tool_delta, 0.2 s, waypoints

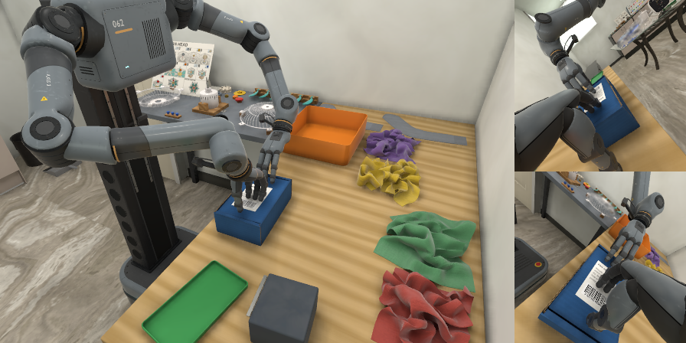R -56 547 677, -4 100 -8, 43 9 90, 50, tips 17 15 124, 27 82 125, 6 82 125, -15 78 121. L 14 567 845, -7 97 -24, 38 24 89, 96, tips 17 13 122, 29 -106 123, 6 -107 125, -18 -107 121. Base. Camera 639, -2 55 83, 100 4 0

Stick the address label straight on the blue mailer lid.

R500488508502501500501t500500500i500499500m500500501r500500500 L500511512494501499491t500500500i500500500m500527501r500500500 B500500501
